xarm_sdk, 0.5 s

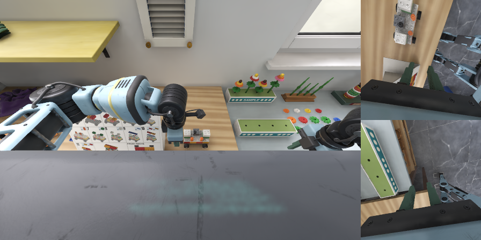R 262 -438 172, 0 1 -100, -100 -1 0, 30. L 313 15 180, -6 -2 -100, -100 -2 6, 35. Base. Head 0 57. Camera 115 0 625, 55 0 -84, 0 -100 0
right.set_servo_cartesian([261.6, -437.5, 172.3, 180.0, 0.5, -89.4])
right.set_gripper_position(235)
left.set_servo_cartesian([312.9, 14.7, 180.4, 176.8, -1.0, -88.9])
left.set_gripper_position(268)
base.move(0.0, 0.0, 0.0)
head.move(0.0, 57.0)

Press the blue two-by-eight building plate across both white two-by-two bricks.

right.set_servo_cartesian([261.6, -437.4, 172.4, 180.0, 0.4, -89.4])
left.set_servo_cartesian([296.5, 134.1, 196.4, 168.5, -4.2, -66.8])
head.move(0.1, 56.8)
